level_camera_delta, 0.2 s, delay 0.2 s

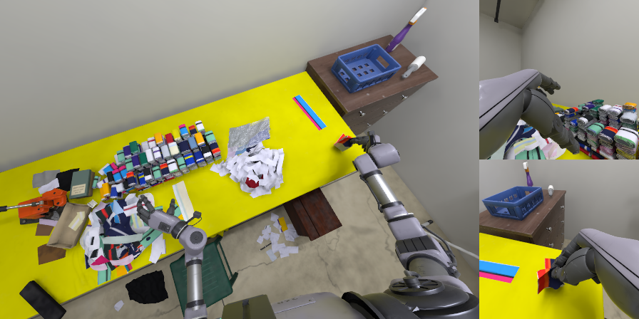R 551 724 385, -30 82 49, 92 10 39, 0, tips 14 40 125, 21 51 126, 5 47 125, -12 43 56, -28 40 51. L -322 687 96, -49 49 72, 75 66 5, 96, tips 15 12 123, 26 -105 124, 5 -106 125, -16 -106 122, -40 -102 103. Base. Camera 1619, 0 93 37, 100 0 0

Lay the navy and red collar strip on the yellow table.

R454545483497500503500t508547470i498473486m500478484r500500500l500500500 L500500500 B500500500
